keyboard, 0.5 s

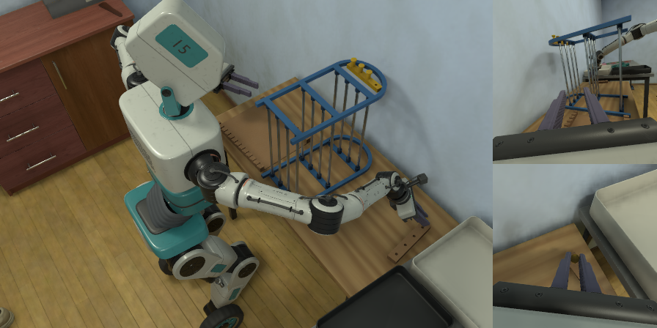R 478 1403 864, 57 82 -2, -3 0 -100, 18. L -75 1266 1384, 85 0 -53, -53 0 -85, 40. Base. Camera 2189, -6 78 63, 100 8 0

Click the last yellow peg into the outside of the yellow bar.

R> a28 r92 w41 k1 q6 x18
